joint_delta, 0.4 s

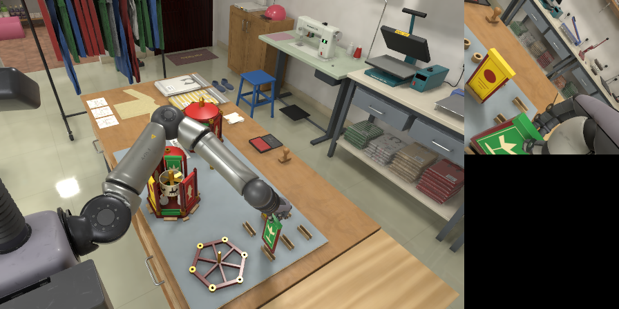R joints 126 45 -100 114 -66 57 92, -17 -605 205, 0 0 -100, -1 -100 0, 7, tips 13 28 105, 20 48 105, 6 47 106, -8 35 48. Torso joints 832. Base. Camera -428 -150 931, 64 -44 -63, -53 -85 5

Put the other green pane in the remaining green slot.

R499497502501500497501493t501513496i500496499m499492496r500501499 B568513470
